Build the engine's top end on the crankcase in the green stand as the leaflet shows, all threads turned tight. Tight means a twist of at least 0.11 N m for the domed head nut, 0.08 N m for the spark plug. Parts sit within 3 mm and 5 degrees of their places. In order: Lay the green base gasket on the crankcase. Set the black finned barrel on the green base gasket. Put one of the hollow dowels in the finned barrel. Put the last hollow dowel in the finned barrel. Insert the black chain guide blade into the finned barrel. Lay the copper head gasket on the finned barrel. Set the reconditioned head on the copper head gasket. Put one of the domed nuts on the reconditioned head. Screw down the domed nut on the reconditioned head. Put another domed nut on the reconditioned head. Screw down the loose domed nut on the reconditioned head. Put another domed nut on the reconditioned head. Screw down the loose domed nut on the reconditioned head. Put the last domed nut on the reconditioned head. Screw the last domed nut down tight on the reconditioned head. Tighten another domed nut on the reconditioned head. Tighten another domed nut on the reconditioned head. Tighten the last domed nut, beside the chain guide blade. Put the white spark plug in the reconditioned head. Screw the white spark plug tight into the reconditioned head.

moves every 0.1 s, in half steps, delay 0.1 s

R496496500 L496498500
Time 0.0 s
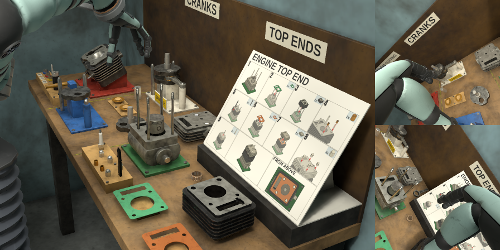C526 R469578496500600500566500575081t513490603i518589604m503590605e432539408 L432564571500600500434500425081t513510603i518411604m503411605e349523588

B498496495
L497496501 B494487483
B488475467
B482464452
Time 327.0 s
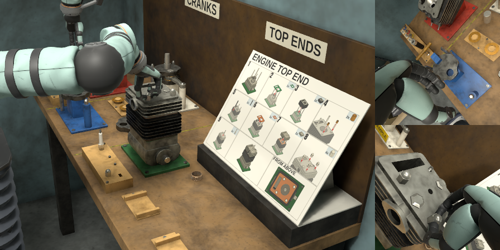C526 R477620536499600499583501555003t515527590i516550591m505536556e462566449 L419606601519591462542458419032t513484605i520439605m505438605e352541623

R497496498498610499500m500501498e482440604
R498496499499602497500
R498494499498564496500
hold
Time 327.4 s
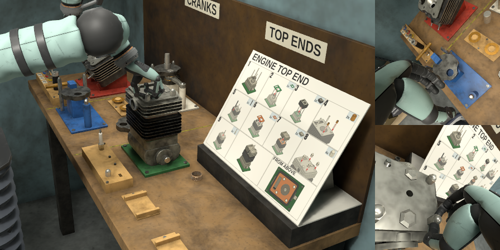C526 R477620536499600500598501478004t514527590i516549591m505537553e458555469 L419606602519591462542458419032t513484605i520439605m505438605e352541623

R502496497500504500500t501509496i501491495
hold
Rt501507498i501493497
R501498498t501503499i501498499
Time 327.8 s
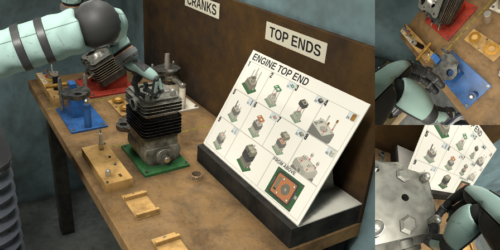C526 R477620536500600500595500468004t514527590i515549591m505537553e457554472 L419606602519591462542458419032t513484605i520439605m505438605e352541623

R501498498500492500500t500499500i500501500
R502500497500454500500i500502500
R502500497502414501500t500498500i500503500
R502498497502394501500t500497500i500503500
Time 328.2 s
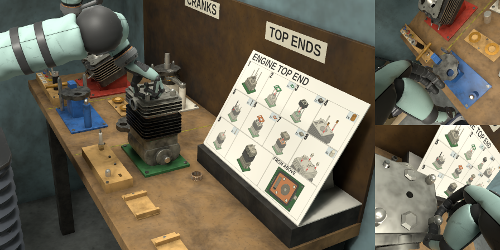C526 R477620537500600500600500492006t514525590i515551592m505537553e459556468 L419606602519591462542458419032t513484605i520439605m505438605e352541623

R502496497500390500500t500495501i500504500
R502496497500390500500t499496500
R500498500502390501500t499499500i499503500m500500502
R499498502503390499500t500501500i499502500m500500505
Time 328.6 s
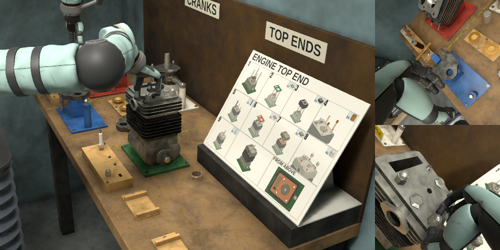C526 R478620536499600499573502568013t514521591i515555592m505537553e462566448 L419606601519591462542458419032t513484605i520439605m505438605e352541623

R499496502503390499500m500499506
R500496500502390501500m500499506
R499496502502390501500t501503500i501497500m500500505
R496496502502390501500t501505500i501495500
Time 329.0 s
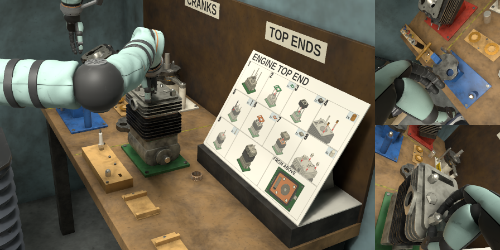C526 R478620537500600499499501600012t514522591i514556592m505536560e462574442 L419606601519591462542458419032t513484605i520439605m505438605e352541623

R496498502502390501500
R494498501502390501500t500503500i500495500
R493496500502406501500t500502500i500500499
R497496498500484500500t500502500
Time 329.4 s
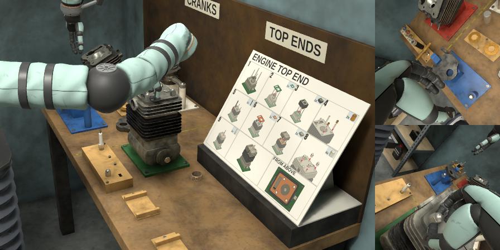C526 R477620538499600500426499567006t515526591i515552592m505537562e462581458 L419606602519591462542458419032t513484605i520439605m505438605e352541623

R499496494498566499500t500499499i501496499e504492441
R500496493499602497500t500504497i501492497m500500498
R500498493499610497500t501509495i502488495m500500497
R502498494501612498500t501510495i502489494
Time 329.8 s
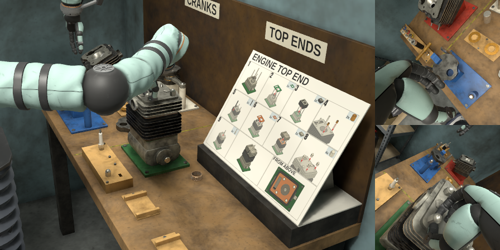C526 R477620537500600499464501593004t514527590i515550591m505537561e462579451 L419606601519591462542458419032t513484605i520439605m505438605e352541623

R500496496503610499500t501510496i502488494m500500497
R499496494502610501500
R499498494502610501500m500500497
R498498496501610498500t501510495
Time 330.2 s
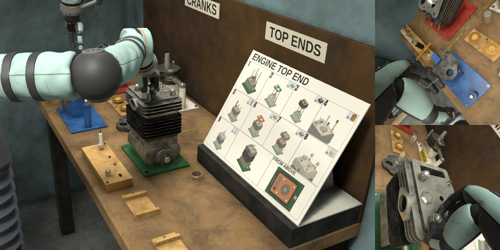C526 R478620537499600499545501589003t515527590i515550591m505537558e461569442 L419606602519591462542458419032t513484605i520439605m505438605e352541623

R498498496501608498500m500500497
R498496496501610498500
R497496498500610500500t501508496i502491495
R497496498498610499500t500503499i500497499m500500501e482450604
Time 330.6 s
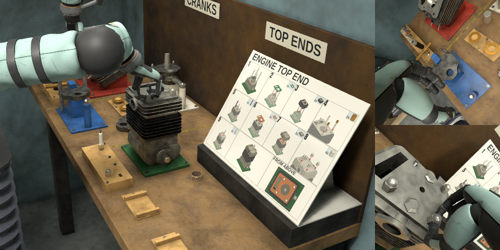C526 R477620536499600500596501526004t514527590i515549591m505537555e461561454 L419606601519591462542458419032t513484605i520439605m505438605e352541623

R497496498498602499500t501500500i500501500
R497496501499564497500t501499500i499502500
Rt502499500i499503500
Rt502498500i500503500
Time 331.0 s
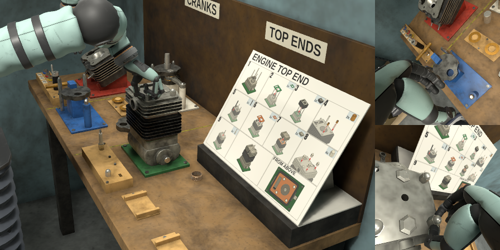C526 R477620536501600501595500468006t513525591i515550592m505537556e457552472 L418606602519591462542458419032t513484605i520439605m505438605e352541623

Rt501495501i499506500m500500501
R499496497499500502500t501495501m500500504
Rt501496500m500500505
Rt501500499m500500504
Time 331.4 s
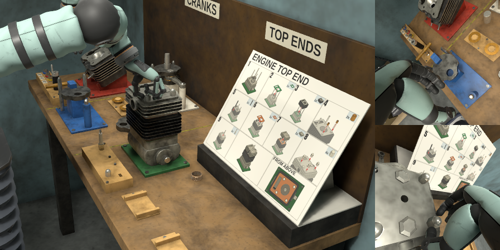C526 R477620536500600500595500468014t514520592i514556592m505537558e457552473 L419606602519591462542458419032t513484605i520439605m505438605e352541623

R497498498t500502499m500500503
R498498496
R498498496499478502500
R499498497499440502500t500501500
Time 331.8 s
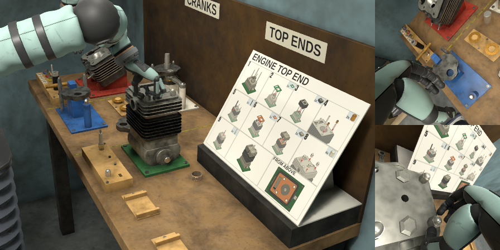C526 R477620536500600500595500470013t514521591i514557592m505537562e457552473 L419606602519591462542458419032t513484605i520439605m505438605e352541623

R500498496502414501500
R500498496502404501500
R501498498502404501500
R500498500502404501500
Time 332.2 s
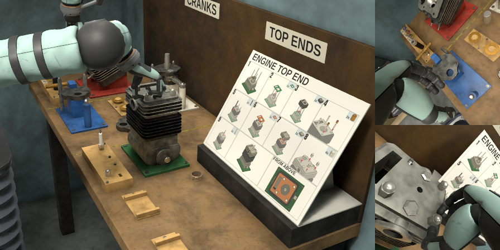C526 R477620536499600499594501533013t514522591i514557592m505537562e461559457 L419606601519591462542458419032t513484605i520439605m505438605e352541623

R500498500502404501500
R500496500502404501500
R500496500502404501500
R499496502503404502500
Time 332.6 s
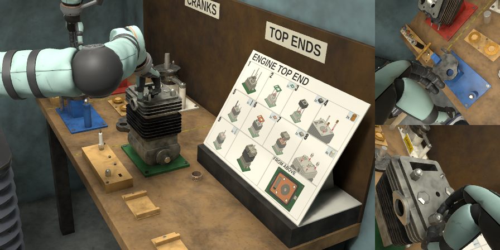C526 R477620536499600498548502588013t514522591i514557592m505537562e461567444 L419606601519591462542458419032t513484605i520439605m505438605e352541623

R499498502503404502500
R499498502502404501500
R496496502503404499500t501505500i501495500
R494496501502404501500
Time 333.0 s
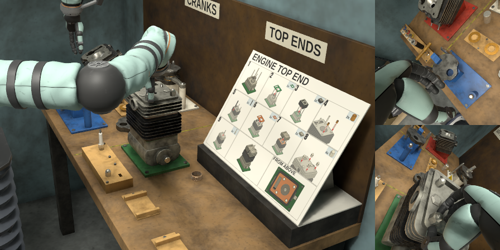C526 R478620537499600498477501597012t514522591i514557592m505537562e462575445 L419606601519591462542458419032t513484605i520439605m505438605e352541623

R494498501502404501500i501495500
R494496501502404501500i500500499
R496496500500450500500t500501500e495514556
R499496497498534499500t500502500
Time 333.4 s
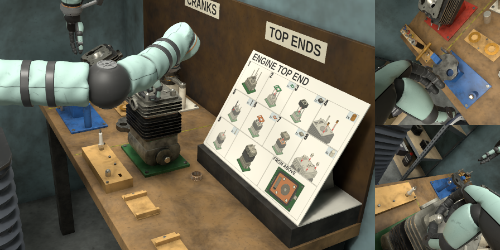C526 R477620537499600500421499561006t515527591i515553591m505537562e462580461 L419606602519591462542458419032t513484605i520439605m505438605e352541623

R499498494498590499500t500500499i500497500
R500496493499608497500t500504497i501492498m500500498
R500496493499610497500t501509495i502489495m500500497
R500498496501610498500t501509495i502489494
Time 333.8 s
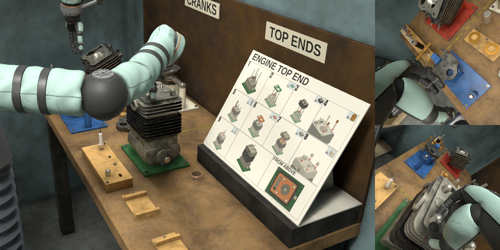C526 R477620537500600498474502596004t515528590i515552592m505537561e462581449 L419606601519591462542458419032t513484605i520439605m505438605e352541623

R499498497501610498500t502509496i503487494m500500497
R496496495500610500500t502510496
R495496497501610498500i501489495m500500497
R492496497501610498500i498489494
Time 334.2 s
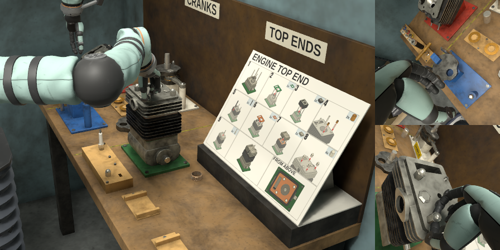C526 R478620536498600498553502585002t513529590i520550591m505537558e461571442 L419606601518591462542458419032t513484605i520439605m505438605e352541623

R495498497499610497500t502505498i498493497m500500499
R497498498499610497500t502500499i501499499m500500502
R496498500499610497500t502499500i501501500m500500502
R494496501497610498500t502498500i501503500
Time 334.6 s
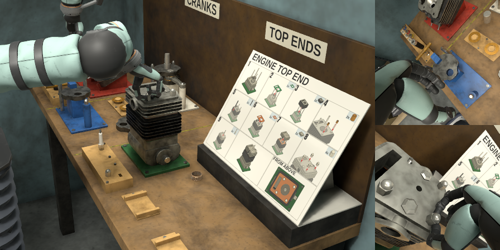C526 R477621535498600500599502517003t511528590i519549591m505537557e462563455 L419606601519591462542458419032t513484605i520439605m505438605e352541623

R496494502498586496500t502498500i501504500
R498494503498542496500t502497501i501504500
Rt502496500i500504500m500500501
hold
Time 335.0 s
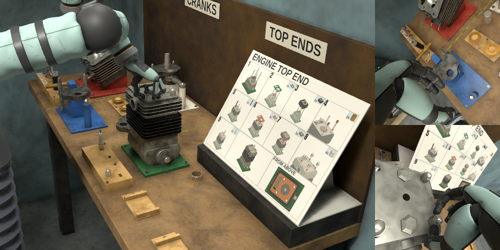C526 R477620536499600499595501468008t513524590i520554591m505537558e458556471 L419606602519591462542458419032t513484605i520439605m505438605e352541623

Ri499502500m500500501
Ri497501500m500500502
R497496498i496501500m500500503
R498498496
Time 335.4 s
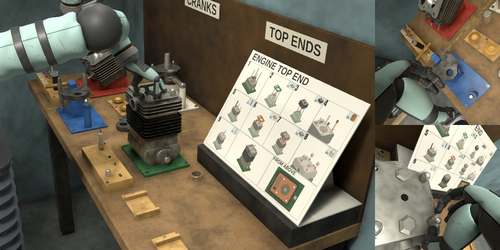C526 R477620536499600499595500468012t514522590i518556591m505537560e458555472 L419606601519591462542458419032t513484605i520439605m505438605e352541623

hold
Ri498500500m500500501
hold
Ri499500500
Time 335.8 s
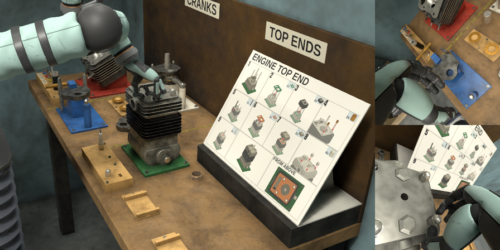C526 R477620536499600499595500468012t514522590i515557591m505537562e458555471 L419606602519591462542458419032t513484605i520439605m505438605e352541623

hold
R497496501
R496496502503494499500
R497496501503460499500
R501496498503424499500
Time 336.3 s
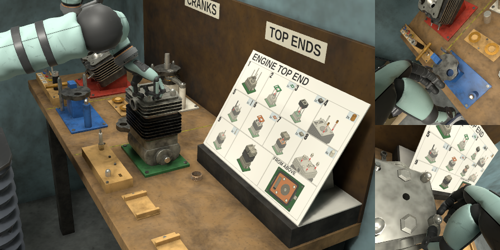C526 R477620536499600500597501474012t514522590i514557591m505537562e458556471 L419606602519591462542458419032t513484605i520439605m505438605e352541623

R502498497502408501500
R500498496500404500500
R501498498501404498500
R500498500503404499500
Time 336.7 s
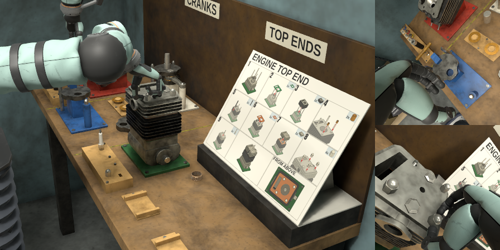C526 R477620536499600500591501542012t514522590i514557591m505537562e462565454 L419606601519591462542458419032t513484605i520439605m505438605e352541623

R499498502502404501500
R499496502502404501500
R499496502502404501500
R500498500502404501500
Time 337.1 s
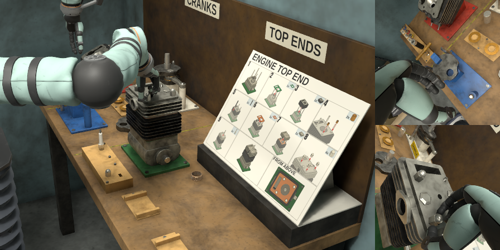C526 R477620537500600499539501592012t514522590i514557591m505537562e462572442 L419606601519591462542458419032t513484605i520439605m505438605e352541623

R499498502502404501500
R498496503503404499500t500502500i500497500
R496496502503404499500t501505500i501495500
R494498501500404500500
